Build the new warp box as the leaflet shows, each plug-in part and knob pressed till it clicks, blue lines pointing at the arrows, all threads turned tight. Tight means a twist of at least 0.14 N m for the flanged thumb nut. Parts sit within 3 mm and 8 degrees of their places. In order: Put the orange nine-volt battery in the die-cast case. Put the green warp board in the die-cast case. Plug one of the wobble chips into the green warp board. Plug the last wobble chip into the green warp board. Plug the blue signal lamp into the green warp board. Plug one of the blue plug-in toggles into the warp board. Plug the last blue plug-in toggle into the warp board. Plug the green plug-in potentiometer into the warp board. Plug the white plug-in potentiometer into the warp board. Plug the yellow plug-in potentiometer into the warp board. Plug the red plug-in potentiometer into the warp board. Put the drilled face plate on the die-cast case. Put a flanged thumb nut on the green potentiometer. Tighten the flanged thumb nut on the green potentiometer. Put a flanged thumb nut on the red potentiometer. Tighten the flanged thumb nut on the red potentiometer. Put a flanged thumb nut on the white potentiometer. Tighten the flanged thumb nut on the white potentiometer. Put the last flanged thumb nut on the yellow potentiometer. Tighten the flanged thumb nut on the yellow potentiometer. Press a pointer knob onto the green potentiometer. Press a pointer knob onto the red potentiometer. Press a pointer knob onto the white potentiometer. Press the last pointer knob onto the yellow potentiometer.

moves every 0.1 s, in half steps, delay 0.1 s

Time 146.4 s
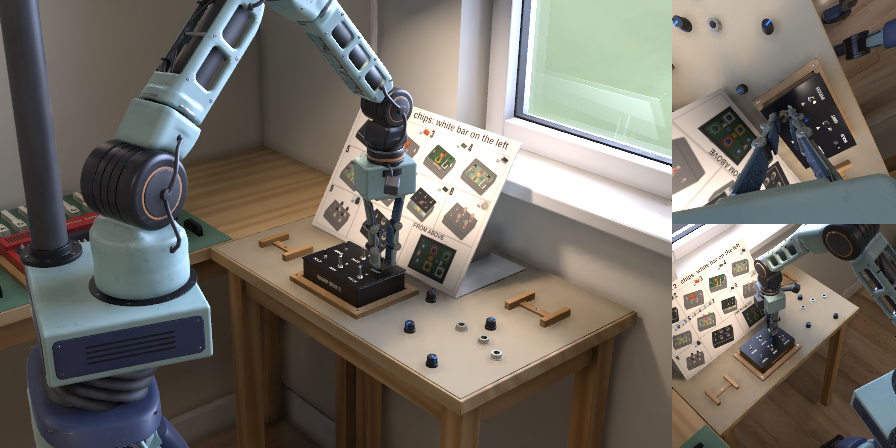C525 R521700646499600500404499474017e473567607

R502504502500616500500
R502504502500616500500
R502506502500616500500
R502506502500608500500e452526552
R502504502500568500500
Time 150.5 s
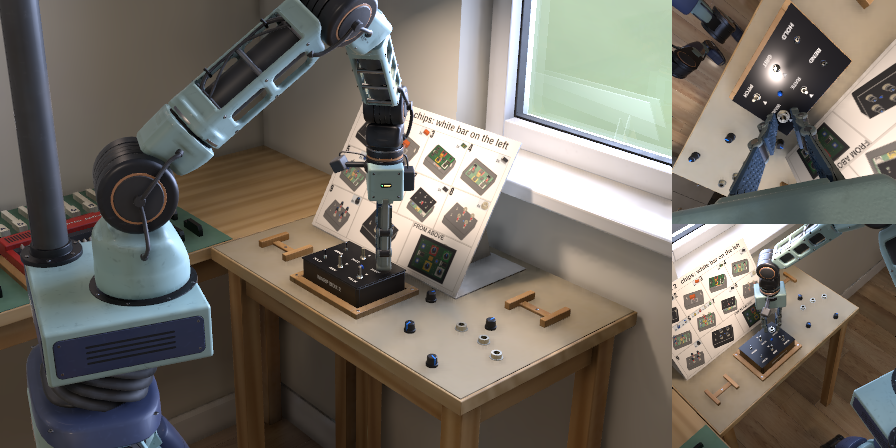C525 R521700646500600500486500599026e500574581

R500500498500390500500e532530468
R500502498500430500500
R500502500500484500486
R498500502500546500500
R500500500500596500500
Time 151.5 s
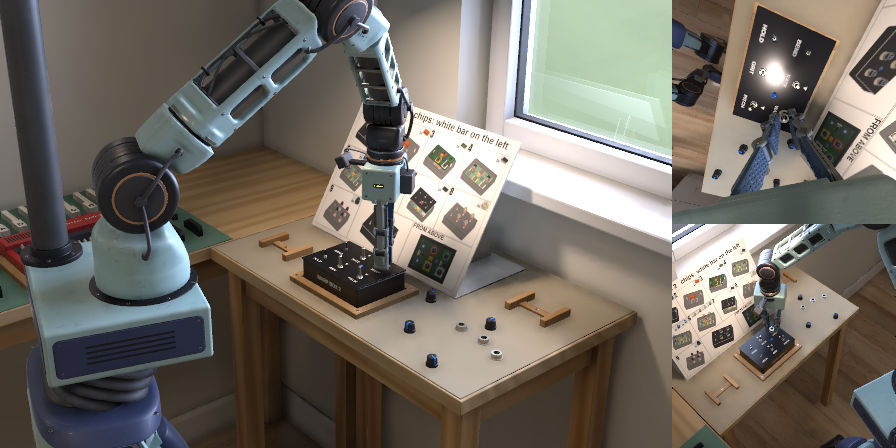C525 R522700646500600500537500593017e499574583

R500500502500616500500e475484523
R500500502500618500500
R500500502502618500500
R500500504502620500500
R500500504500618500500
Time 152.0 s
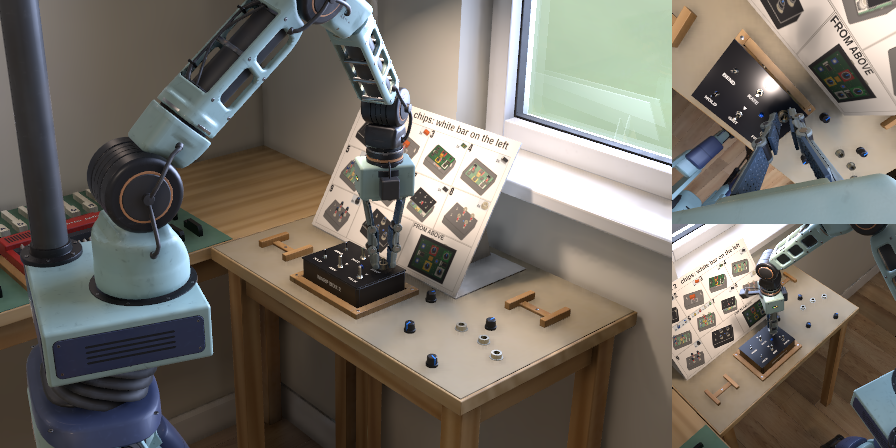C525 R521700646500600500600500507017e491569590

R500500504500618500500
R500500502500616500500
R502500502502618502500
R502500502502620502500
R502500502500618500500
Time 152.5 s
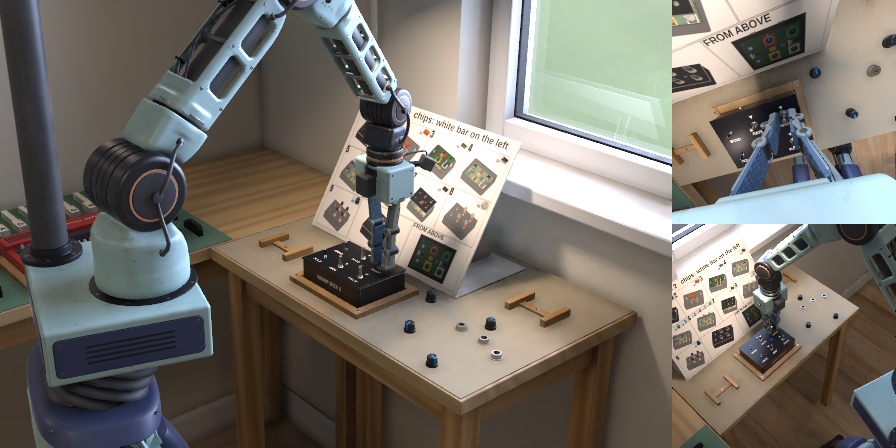C525 R521700646500600500550500413017e483567598

R502500502500616500500
R502500502500618500500
R502500502500618500500
R502500502500620500500
R502500502500620500500
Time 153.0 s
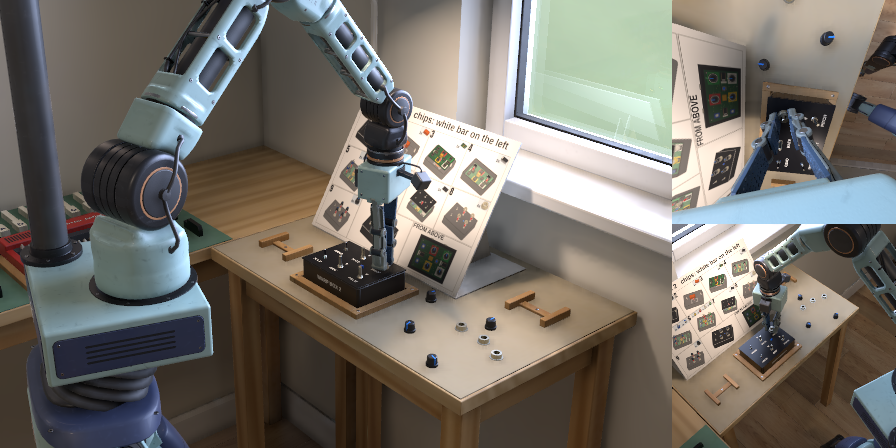C525 R521700646499600500444500417017e475567606

R502500500500618500500
R502500500500618500500
R502500500500616500500
R502500500498618500500
R502500500498620500500
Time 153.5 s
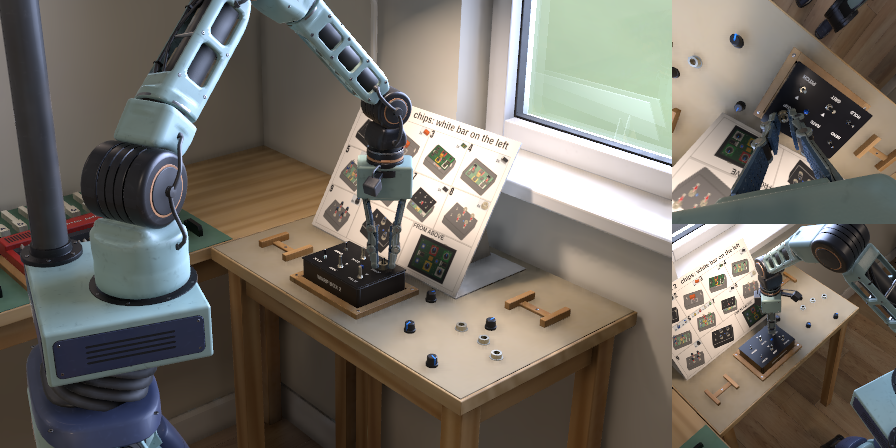C525 R521700646500600500401500515017e467569614

R500500500500610500500
R500500500500566500500
R500500500500524500500
hold
hold
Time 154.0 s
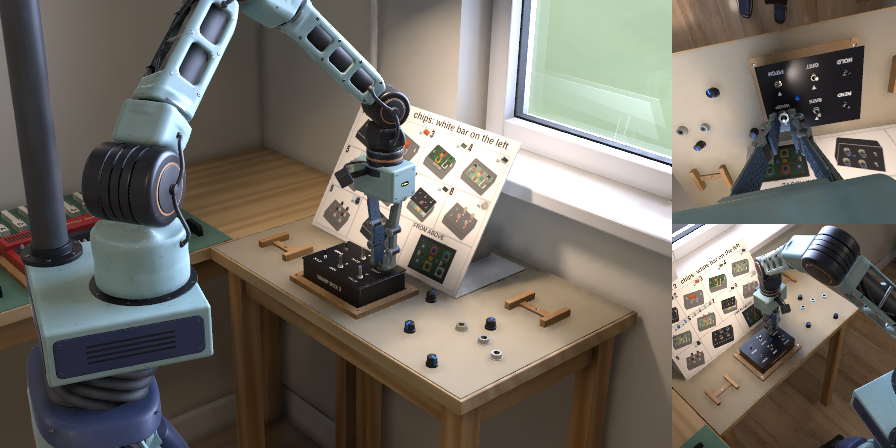C525 R521700646500600500430500571017e461572620

R500500500500474500510
R500500500500446500509
R500500500500418500500
R500500500500394500500
R500500500500384498500
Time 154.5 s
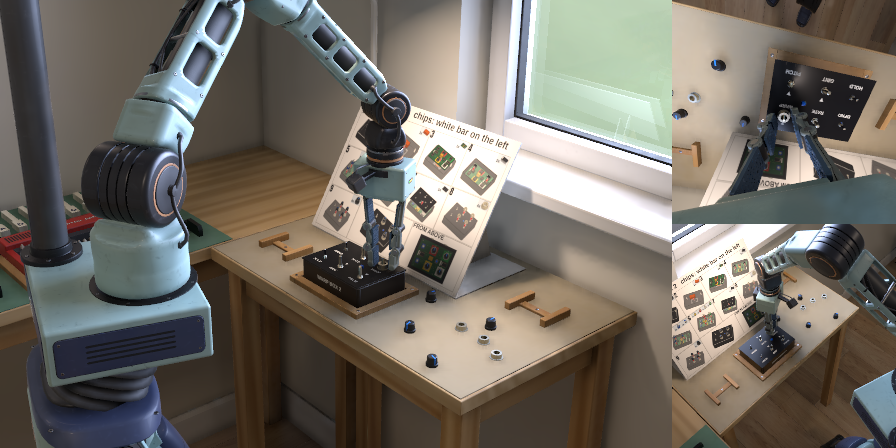C525 R521700646500600500408500540026e464570617

R500500500500384498500
R500500500500384500500
R500500498500382500500
R500500498500384500500e534494466
R500500500500382500500
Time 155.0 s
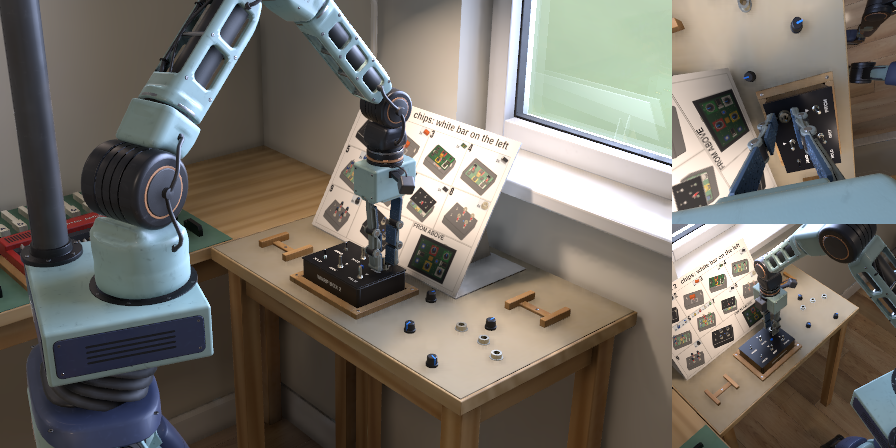C525 R521701646500600500431500428026e472568609

R500500500500384498500
R500500500500384498500
R500500500498384500500
R500500500498384500500
R500500500500384500500
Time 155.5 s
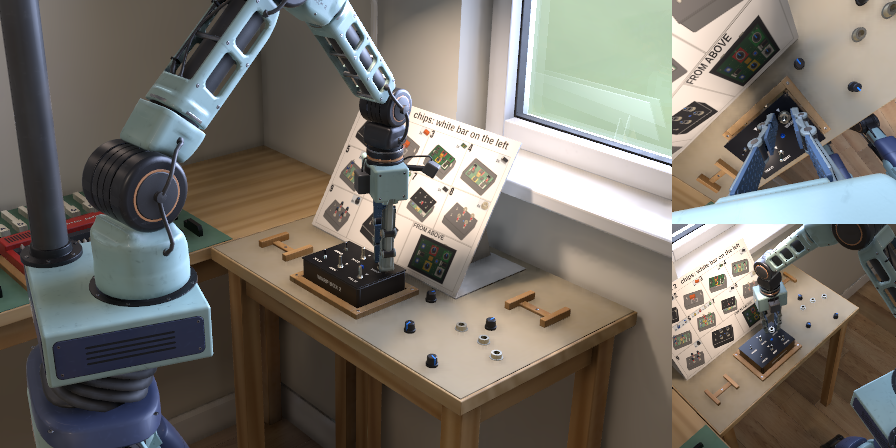C525 R522700646500600500535499406026e480567601

R500500500500384500500
R500500500500384500500
R498500500500382500500
R500500498500384500500
R500500498500384500500
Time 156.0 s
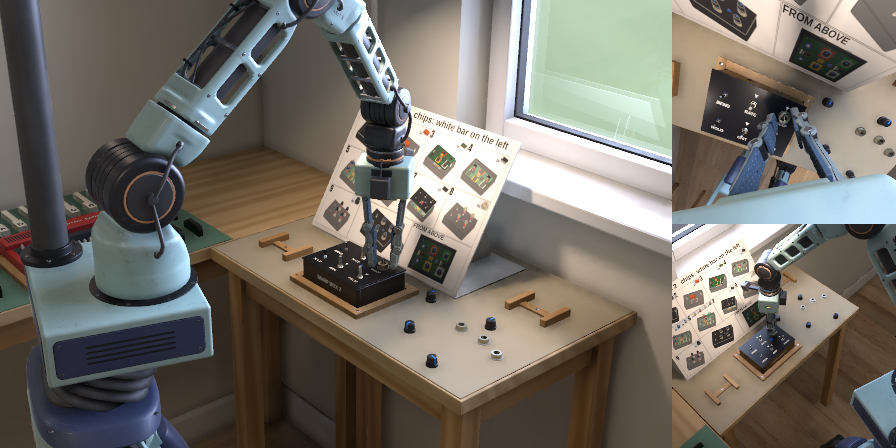C525 R521700646500600500599500489026e488568593

R500500500500382498500
R500500500500382498500
R498500500500382500500
R500502500500384500500
R500502500500384500500
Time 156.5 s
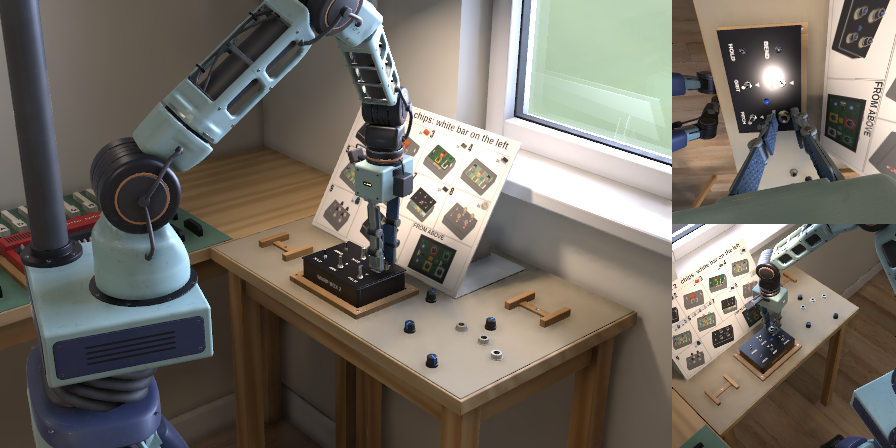C525 R521700646500600500562500579026e496572585

R500500500500382500500
R502500500500384500500
R500500498500382500500e533526470
R500500500500384498500
R500500500500392498500
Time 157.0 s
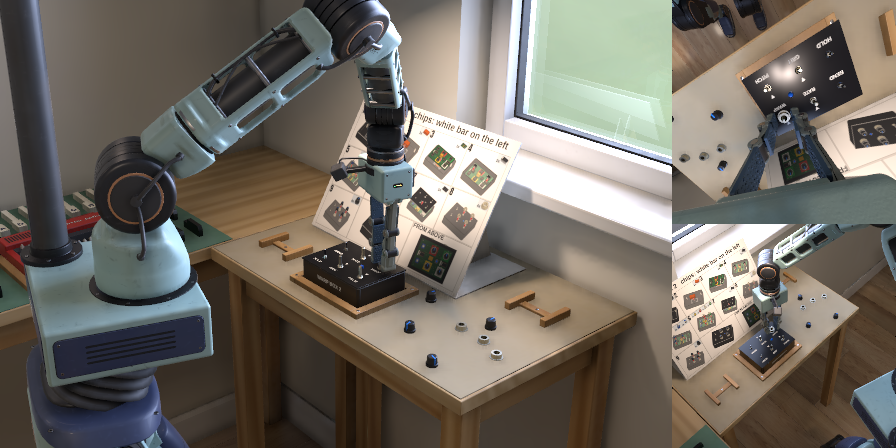C525 R522700646500600500457500590026e504578578

R498502500500434500500
R498502500500484502486
R500500500500546500500
R500500500500594500500
R500498500500614500500
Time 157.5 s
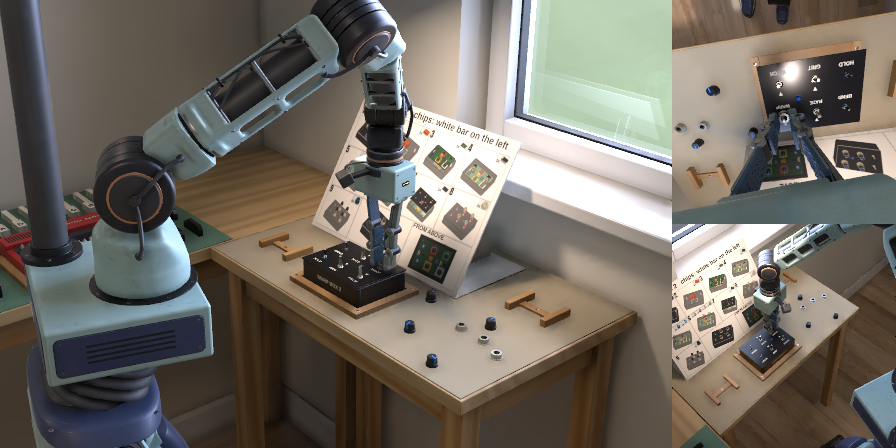C525 R522701646500600500434501575018e507580576

R500500500500618500500e474478521
R500500500500618500500
R500500502500618500500
R500500502500618500500
R500500502500618500500
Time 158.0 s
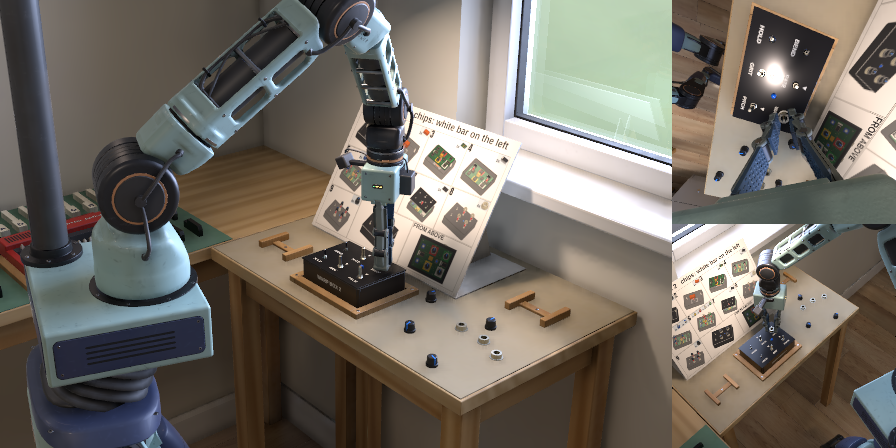C525 R522701646500600500539500592017e500574582

R500500502500618500500
R500500502500616500500
R500500502500616500500
R500500502502618500500
R500500502502618500500
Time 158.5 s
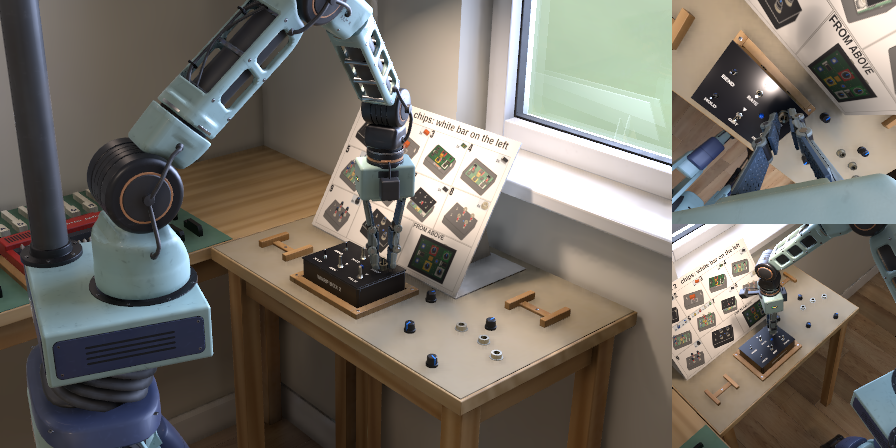C525 R521701646500600500600500506017e491570590

R500500502500618500500
R500500502500616502500
R500500502500616502500
R500500502500618500500
R500500502500618500500
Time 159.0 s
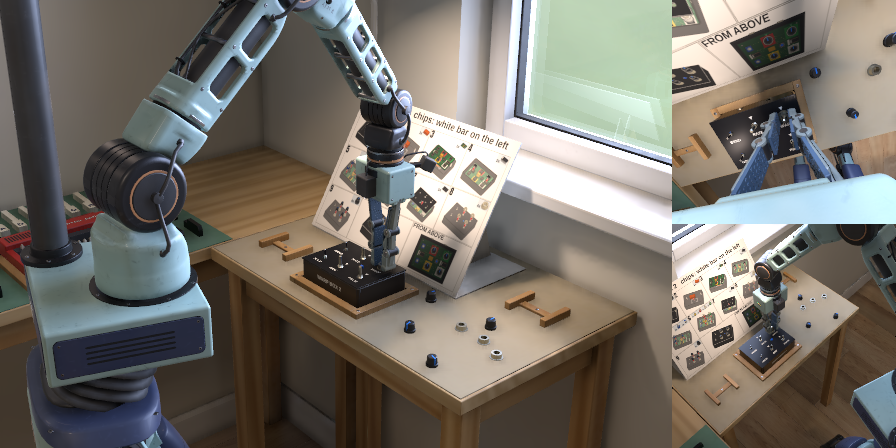C525 R521701646500600500549500413017e483567598

R500500502502618500500
R502500502500620500500
R502500502500618500500
R502500502500616500500
R500500502500616500500
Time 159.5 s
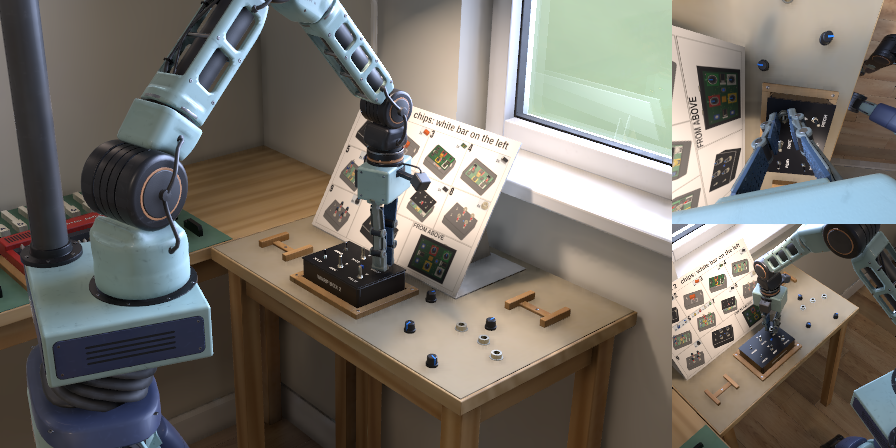C525 R521701646500600500443500418017e475567606

R500500502500616500500
R502500502500618500500
R502500502500618500500
R502500502500618500500
R502500502500608500500
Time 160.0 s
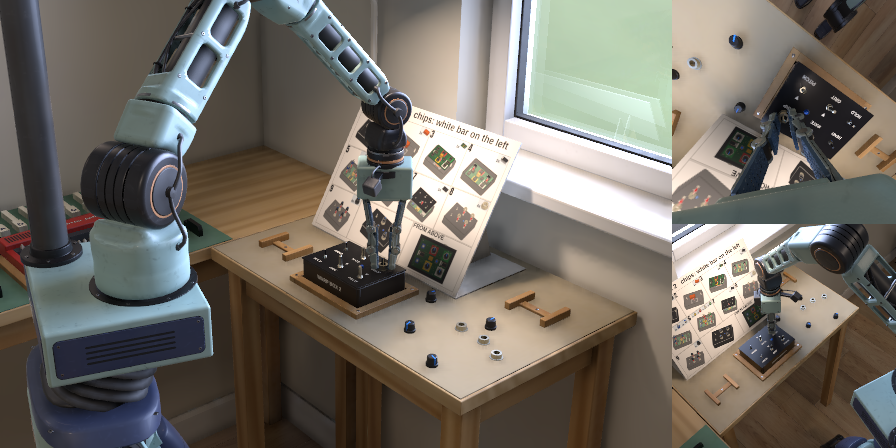C525 R521701646500600500401500515017e467570614

R502500502500568500500
R500500500500522498500
hold
R500500498500500500500
R500500498500502500490
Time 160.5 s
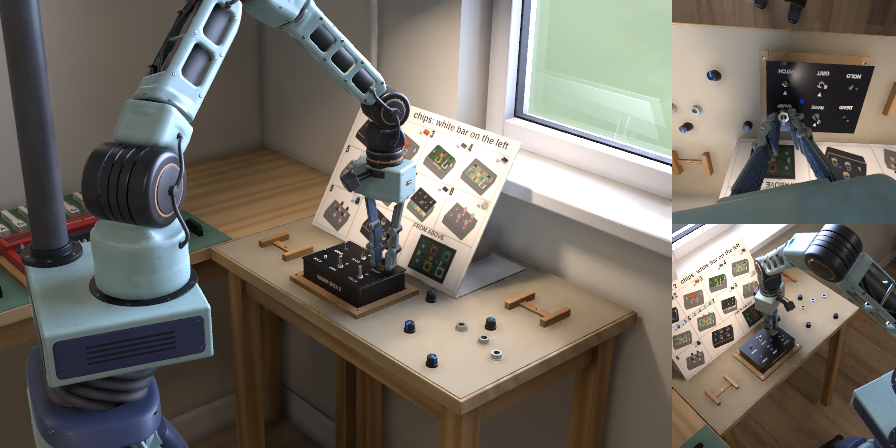C525 R522701646500600500415500553017e463571618

R500500498500506500500
R500500498500510500500
R500500498500512500500
R500500498500510500500
R500500498498508500500
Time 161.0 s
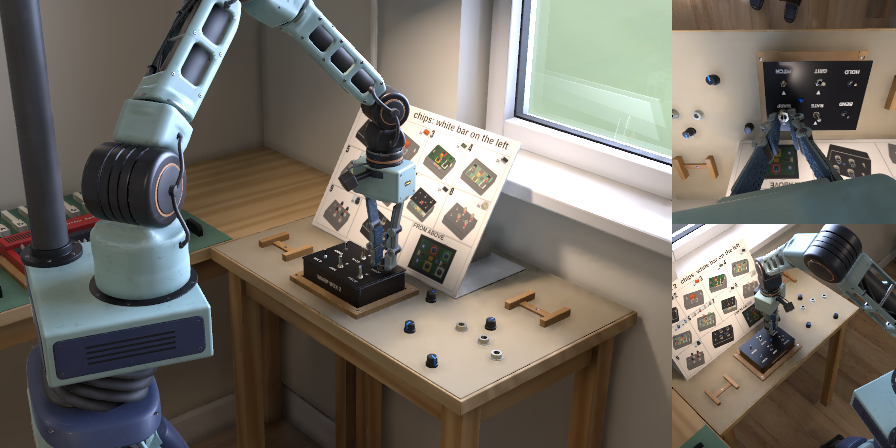C525 R522701646501600500419500559016e462571618

R500500500498506502500
R500500500500504500500
hold
hold
R500500500500508500500
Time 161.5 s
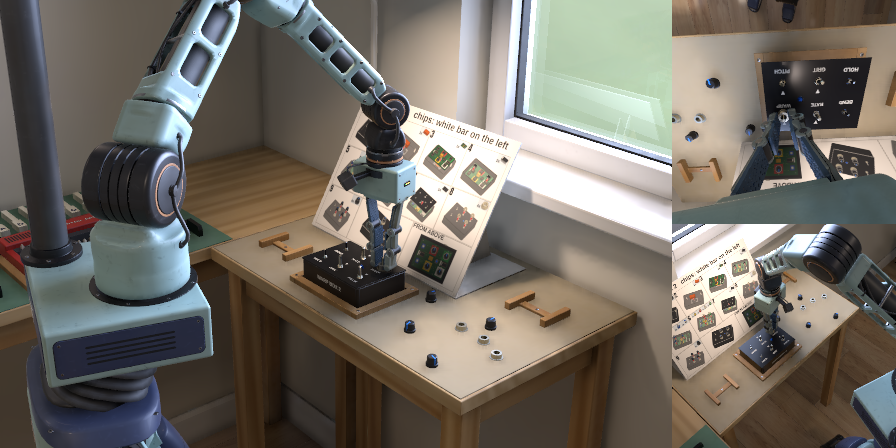C525 R522701646501600500421500562016e462572619

R500500500500512500500
R500500500500512500500
R500500500500512500500
R500500500500510500500
hold
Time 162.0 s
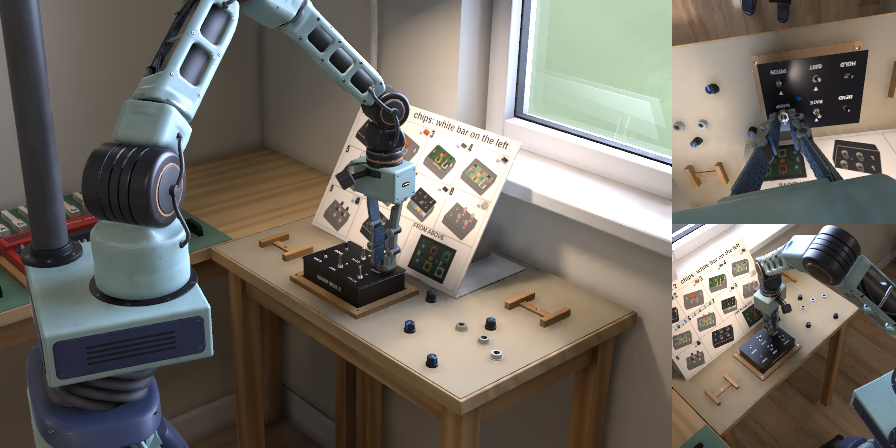C525 R522701646501600500426500568016e461572619

R500500500500504500500
hold
hold
R500500500500502500510
R500500500500502500509
hold
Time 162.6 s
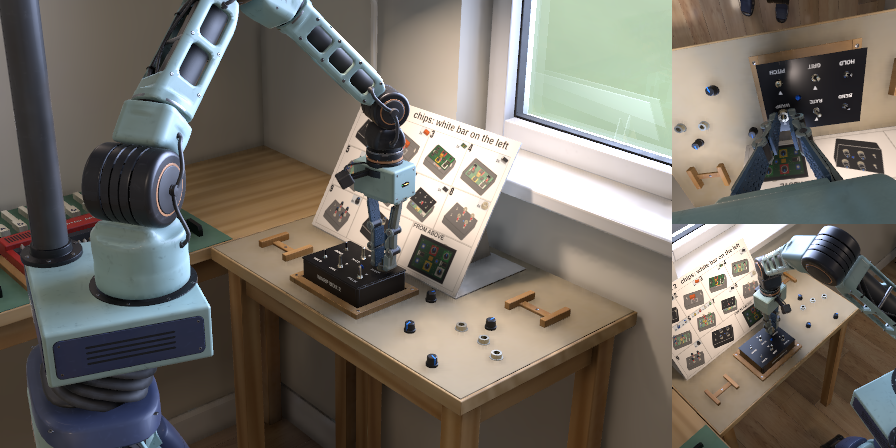C525 R522701646501600500428500569017e461572619

hold
hold
hold
R500482498
R503462496500498500503
R520452479500486500500
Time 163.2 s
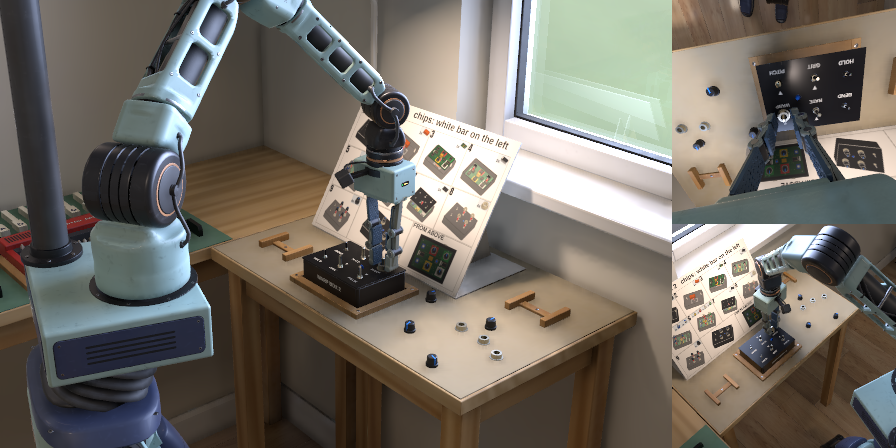C525 R522699646501600500429501570025e460571619

R540456461500470500500
R560472442500442500500
R568490431498416500500
R570498427498404500500
R570500429500398500500
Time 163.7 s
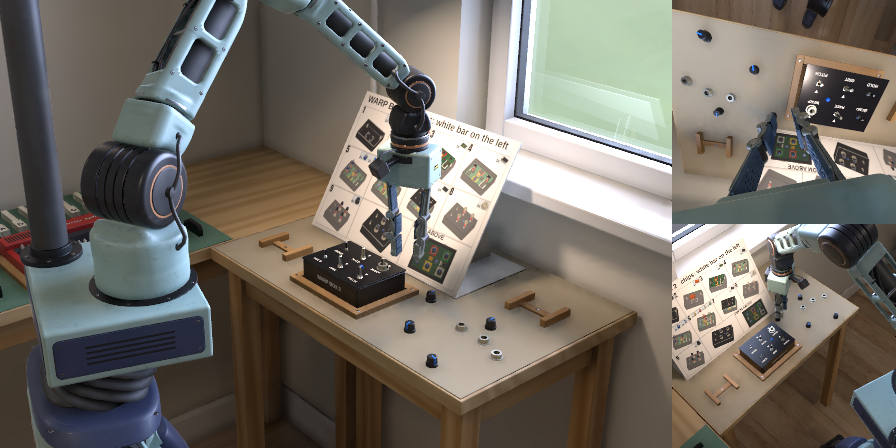C525 R533690634500600500406500534028e468566609

R568500429500398498500
R566506432500398498500
R554522445500398498500
R538538461500406500500
R520540481500428500500
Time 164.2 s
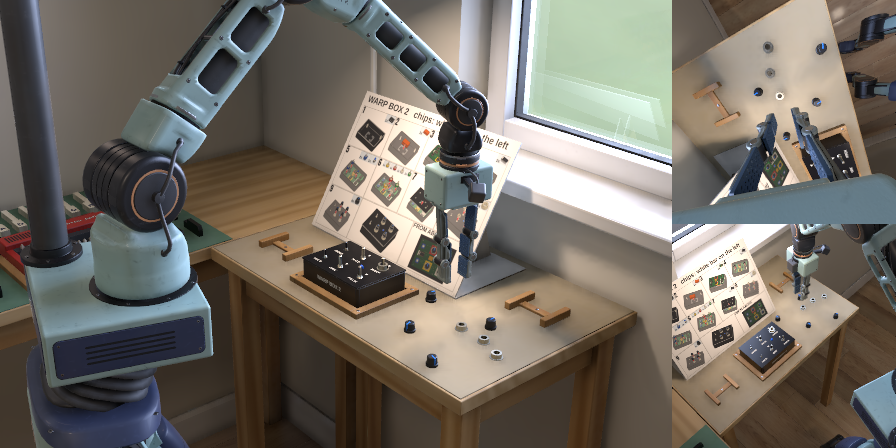C525 R551693616500600500418500443028e485567595

R507532493500452498500
R502518500500476498500
R500506500
hold
hold
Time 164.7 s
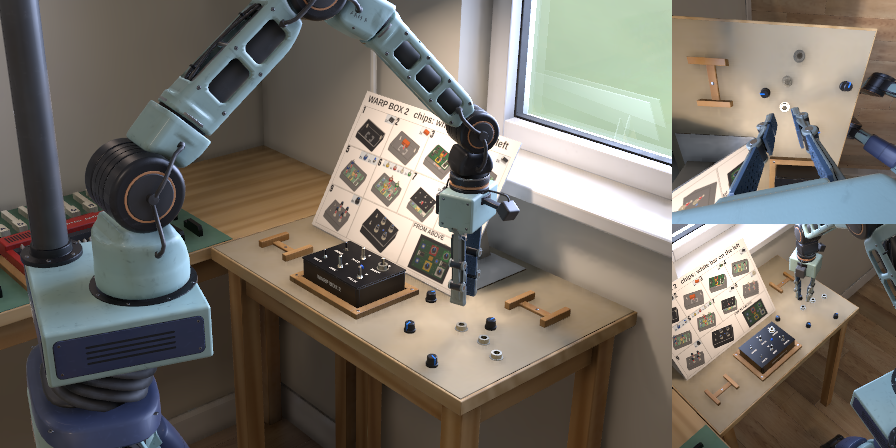C525 R554700613500600500447500415028e491571592

hold
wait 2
R500514500
R500528500
R498546500
R498552500
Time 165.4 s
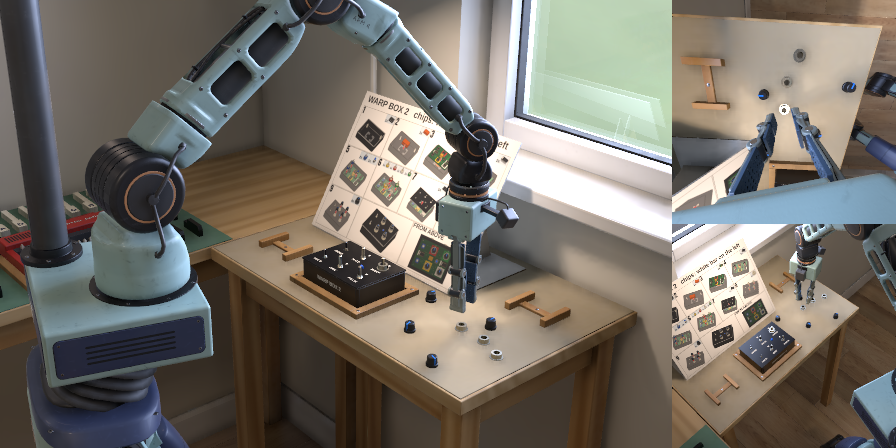C525 R554704613500600500446500416028e493572593

R500548500
R500534502
R500518500
hold
hold
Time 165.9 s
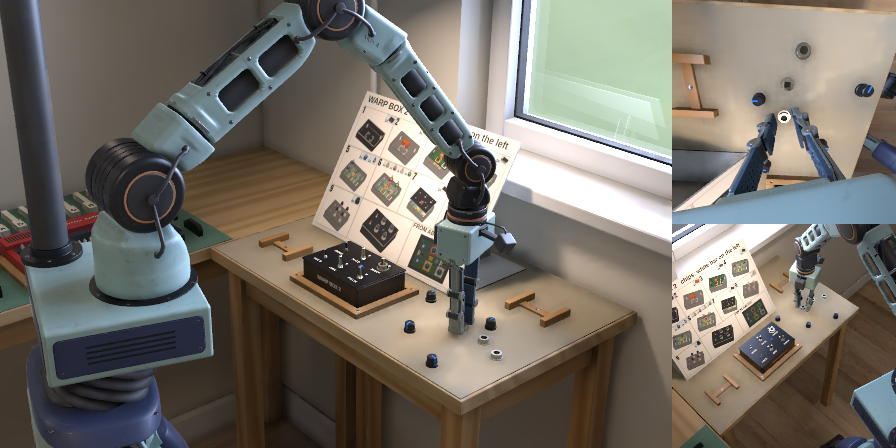C525 R553713613500600500447500416028e497578595

R500498500500500500481
hold
R500500500
hold
hold
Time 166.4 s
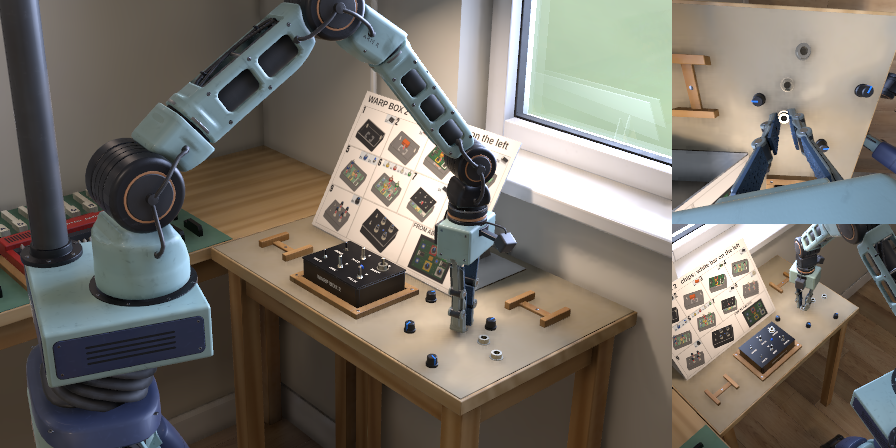C525 R553713613500600500446500416017e497578594

hold
hold
hold
R500486500500494500500
R500472500500484500500
R500458500500456500500
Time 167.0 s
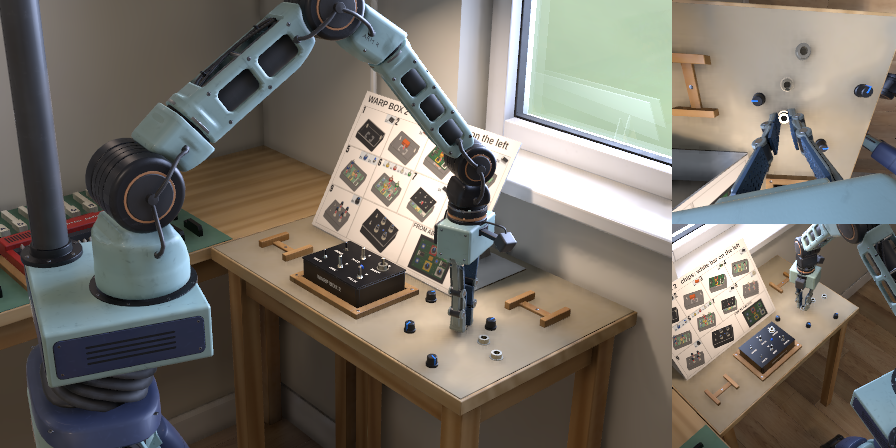C525 R553712613500600500448500415017e496577594

R498452500498426500500
R500444500498404500500
R498440502500392500500
R493440509500388500500
R482448518500388500500
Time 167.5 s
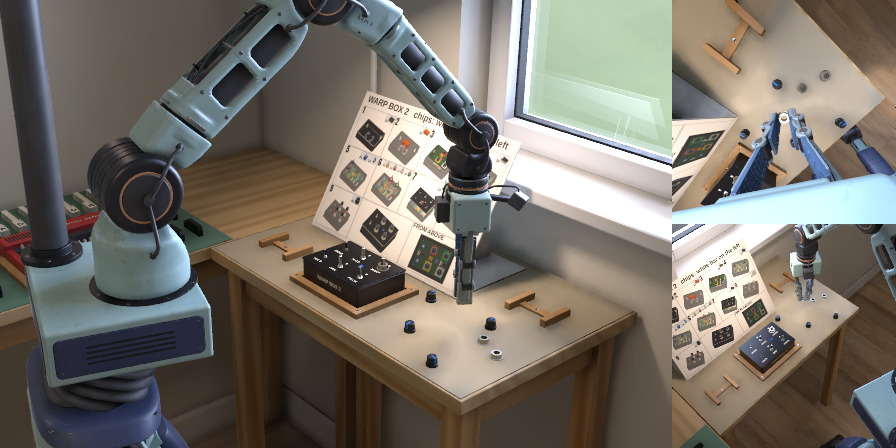C525 R553698613500600500517500401017e494569585

R468466534500386500500
R457482543500386500500
R454494550498388498500e501494488
R452498552500388500500e505500491
R452502550500388500500e505504495
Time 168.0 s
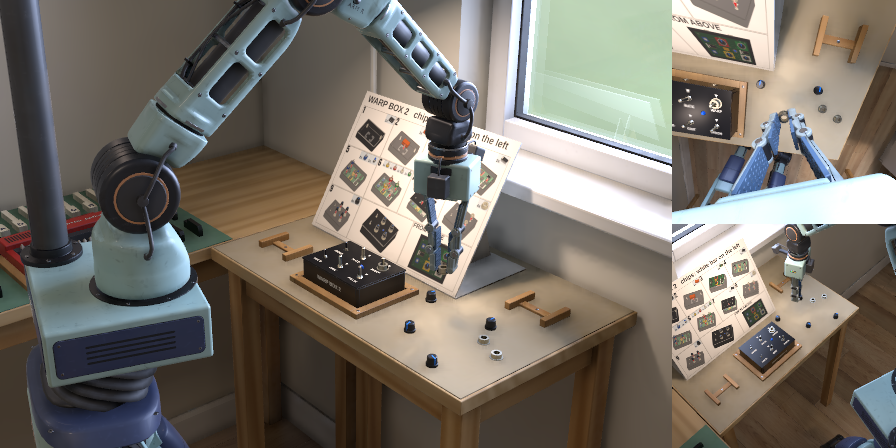C525 R544690623501600500595499468017e492564579

R452502550500386500500
R454500550500388500500
R452500552500388500500
R452500550500388500500
R452500550500388500500
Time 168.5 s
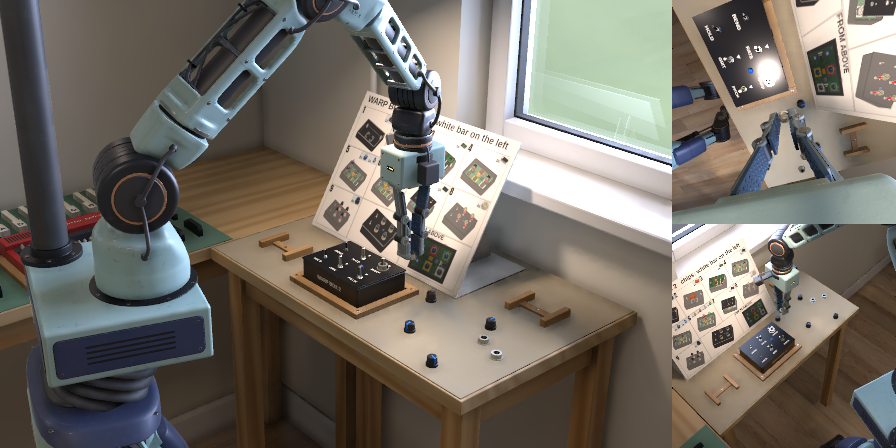C525 R531690637500600500573500568017e493566579

R452500550502388500500
R453500548500388500500
R455502548500386500500
R459506545500388500500
R466512536502390500500
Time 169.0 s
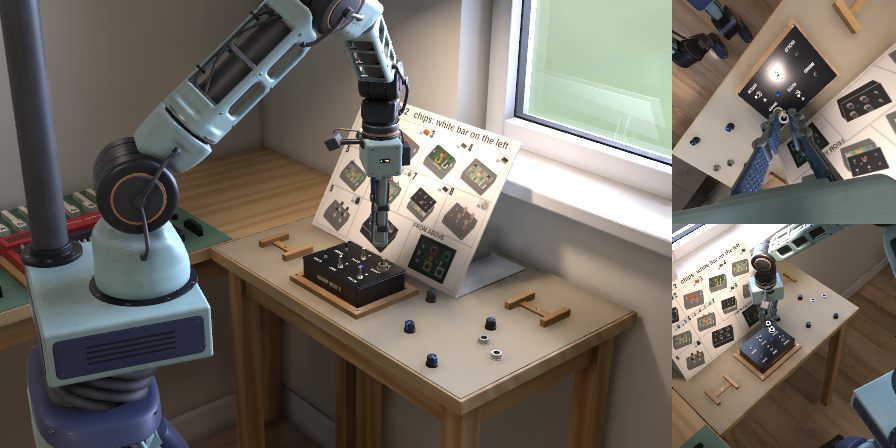C525 R519690650500600500475500597017e497571581

R473516527502394500500
R486518514500420500500
R495516505500446500500
R498510502500474500500
hold
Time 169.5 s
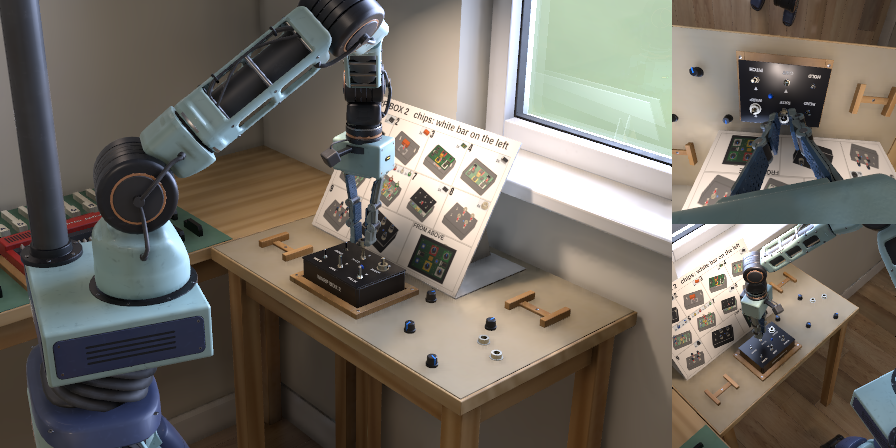C525 R513694657500600500414500550017e503578582

hold
hold
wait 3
R502502500
R504506498
R502512498
